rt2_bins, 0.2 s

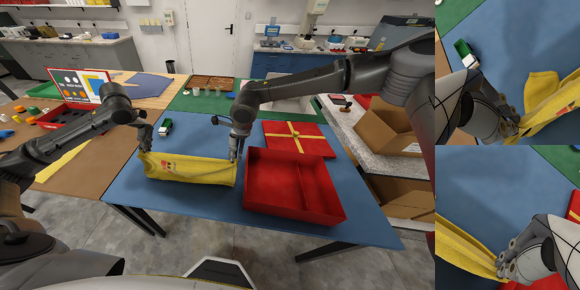R 507 7 169, -46 0 -89, 89 1 -46, 0, tips 17 43 136, 27 53 135, 7 55 136, -11 52 131. L 505 377 170, -46 0 -89, -89 -1 46, 0, tips 17 -41 135, 27 -53 135, 6 -54 134, -11 -51 132. Base. Head 9 46. Camera 135 14 626, 69 10 -72, 15 -99 0

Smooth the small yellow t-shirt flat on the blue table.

0 136 128 125 127 134 128 254 128 128 128 128 128 128 128 128 128 128 128 128 136 128 125 126 133 128 255 128 128 128 128 128 128 128 128 128 128 128 128 128 128 128 128 128
